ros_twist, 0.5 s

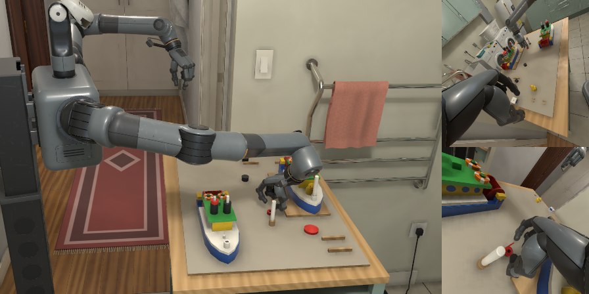R 615 -296 907, -1 1 -100, -27 96 1, 18, tips 17 23 108, 26 70 109, 6 44 75, -13 40 66. L 499 296 1131, -2 0 -100, -50 87 1, 19, tips 16 -22 124, 26 -71 125, 6 -44 75, -13 -40 66. Base. Camera -42 -1426 1711, 35 84 -42, 93 -37 4

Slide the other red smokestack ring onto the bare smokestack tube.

right_twist: {linear: {x: -0.001, y: -0.001, z: -0.020}, angular: {x: 0.00, y: 0.00, z: 0.00}}
right_gripper: {position: 0.018}
right_thumb: {thumb_x: 0.000, thumb_y: 0.000, thumb_z: 0.000}
right_index: {index_x: 0.000, index_y: 0.000, index_z: 0.000}
right_middle: {middle_x: 0.000, middle_y: 0.000, middle_z: 0.000}
right_ring: {ring_x: 0.000, ring_y: 0.000, ring_z: 0.000}
left_twist: {linear: {x: 0.000, y: 0.000, z: 0.000}, angular: {x: 0.00, y: 0.00, z: 0.00}}
left_gripper: {position: 0.020}
left_thumb: {thumb_x: 0.000, thumb_y: 0.000, thumb_z: 0.000}
left_index: {index_x: 0.000, index_y: 0.000, index_z: 0.000}
left_middle: {middle_x: 0.000, middle_y: 0.000, middle_z: 0.000}
left_ring: {ring_x: 0.000, ring_y: 0.000, ring_z: 0.000}
cmd_vel: {linear: {x: 0.000, y: 0.000}, angular: {z: 0.000}}
